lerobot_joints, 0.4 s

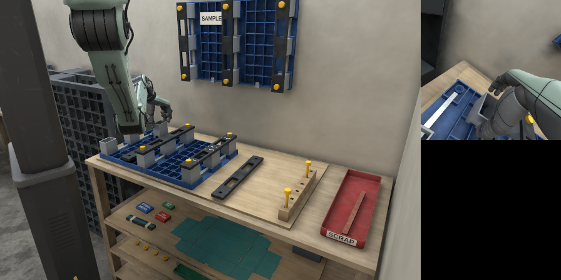R joints -62 31 76 -23 -77 39, 460 575 921, 0 0 -100, 93 37 0, 86, tips 20 3 149, 31 108 150, 8 109 150, -13 48 79. Torso joints 705. Base. Camera -136 -790 1447, 51 76 -40, 83 -56 -3
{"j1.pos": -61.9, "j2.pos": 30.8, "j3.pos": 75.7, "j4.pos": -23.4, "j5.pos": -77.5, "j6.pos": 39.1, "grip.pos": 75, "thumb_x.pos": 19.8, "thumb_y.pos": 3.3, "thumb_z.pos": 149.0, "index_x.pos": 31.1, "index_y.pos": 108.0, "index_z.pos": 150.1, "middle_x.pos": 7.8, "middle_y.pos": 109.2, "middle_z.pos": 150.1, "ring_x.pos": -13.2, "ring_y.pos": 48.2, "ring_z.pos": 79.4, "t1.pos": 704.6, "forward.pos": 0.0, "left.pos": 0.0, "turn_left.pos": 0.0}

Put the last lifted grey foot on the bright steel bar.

{"j1.pos": -61.9, "j2.pos": 30.5, "j3.pos": 74.2, "j4.pos": -23.5, "j5.pos": -75.6, "j6.pos": 39.9, "grip.pos": 48, "thumb_x.pos": 19.7, "thumb_y.pos": 18.9, "thumb_z.pos": 149.0, "index_x.pos": 31.1, "index_y.pos": 90.2, "index_z.pos": 150.1, "middle_x.pos": 7.7, "middle_y.pos": 91.1, "middle_z.pos": 150.2, "ring_x.pos": -13.3, "ring_y.pos": 48.1, "ring_z.pos": 79.6, "t1.pos": 704.6, "forward.pos": 0.0, "left.pos": 0.0, "turn_left.pos": 0.0}
